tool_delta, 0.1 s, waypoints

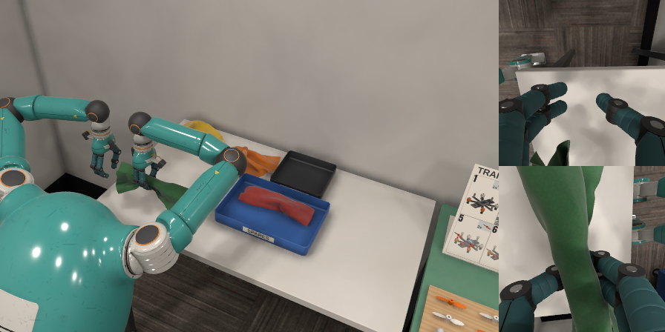R -282 1055 1166, 1 100 -3, -49 -3 -87, 0, tips 0 -12 143, 12 2 146, -12 0 145. L -431 1072 1257, 1 100 1, 50 -1 87, 32, tips 0 25 146, 12 -24 147, -12 -24 147. Base. Camera 1163, 3 64 77, 100 -5 0

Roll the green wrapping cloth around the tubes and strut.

R498474509502505504500t500512495i500489495m500490495 L499499500499500499499t500500500i500500500m500500500 B500500500
